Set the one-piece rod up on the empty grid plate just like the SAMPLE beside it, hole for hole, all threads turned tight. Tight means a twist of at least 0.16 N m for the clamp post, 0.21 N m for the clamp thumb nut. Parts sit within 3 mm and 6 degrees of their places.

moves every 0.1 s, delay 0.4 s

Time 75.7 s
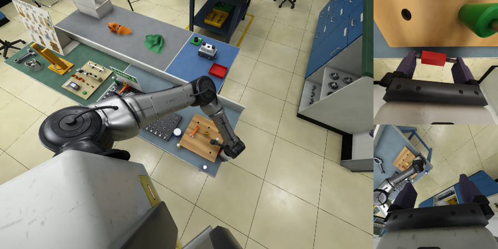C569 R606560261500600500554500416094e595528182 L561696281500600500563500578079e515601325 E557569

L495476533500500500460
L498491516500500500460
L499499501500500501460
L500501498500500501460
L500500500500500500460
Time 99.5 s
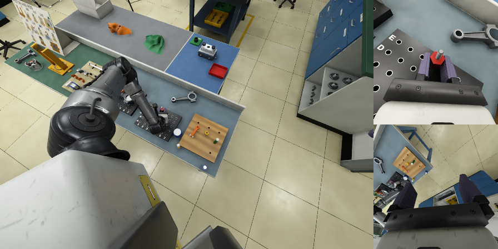C569 R606560262500600500554500416094e595528182 L461693354502550587600500498026e430606355 E557569

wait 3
L500500500
L500500500495500500500
L500500501486500501500
L500500502477500501500
L500500502472500501500
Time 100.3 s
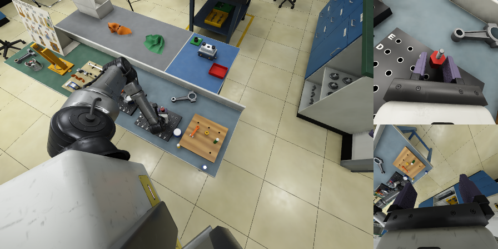C569 R606560261500600500554500416094e595528182 L461694354502550586600500498038e430606355 E557569

L500499500469500501500
L500499499468500501500
L500498499467500500500
L500497499468500500500
L500497499471500500500
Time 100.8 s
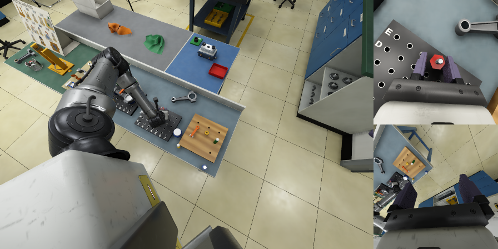C569 R606560261500600500554500416094e595528182 L461694354501574567600501498038e423596358 E557569

L501497498475500500500
L501498498483500500500
L500499499492500500500
hold
hold
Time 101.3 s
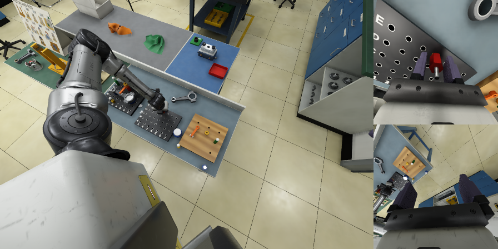C569 R606560261500600500554500416094e595528182 L461693354500599515600501498038e413582358 E557569

hold
L500500500500478500500
L500500500500455500500
L500500500500446500500e501501500
L500500500500446500500
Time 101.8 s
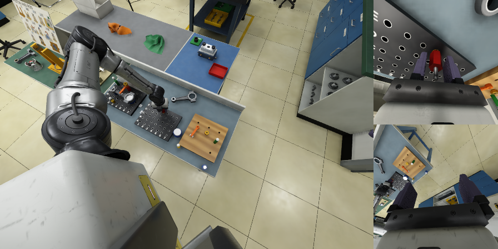C569 R606560261500600500554500416094e595528182 L461692353500600500600500498038e412581358 E557569

L501500500500446500500
L499500500500446500500
L499500500500446500500
L500500500500446500500
L500500500500445500500
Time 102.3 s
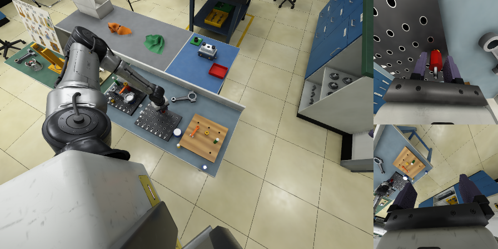C569 R606560262500600500554500416094e595528182 L462692354500600500576500565038e412581358 E557569

L500500500500446500500
L500500500500446500500e502500501
L500500500500446500500
L501500500500446499500
L499500499500445500500
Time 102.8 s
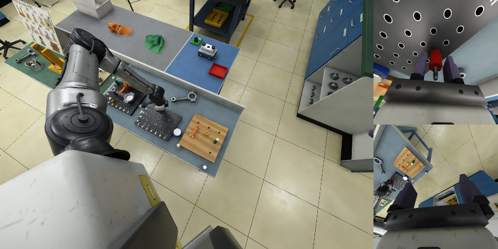C569 R606560261500600500554500416094e595528182 L461692353500600500484500599038e410582357 E557569

L500500500500446500500
L501500500500446500500
L500500500500446500500
L500500500500449499462
L500500500500468499500
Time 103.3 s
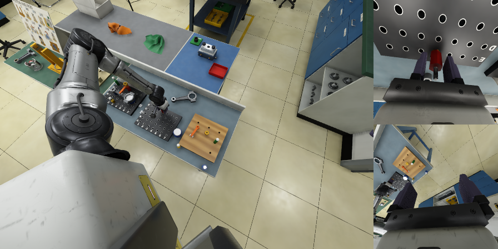C569 R606560261500600500554500416094e595528182 L461692353500600500408500538038e410582357 E557569

hold
hold
hold
hold
L500500500500504500500
